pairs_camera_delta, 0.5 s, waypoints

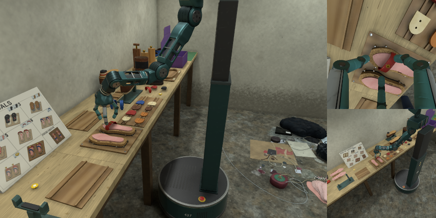R -306 51 1232, 0 89 45, 94 15 -31, 67, tips 0 -41 153, 36 21 152, -36 21 152. Base. Camera 1465, 0 -90 -44

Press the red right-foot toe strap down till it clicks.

position x=+5 y=+1 z=-1 rotation rx=-0.5 ry=+0.1 rz=-0.3 grip=-44 thumb thumb_x=+0 thumb_y=+26 thumb_z=+0 index index_x=-19 index_y=-11 index_z=+0 middle middle_x=+20 middle_y=-11 middle_z=+0 | base forward=+0 left=+0 turn_left=+0.0
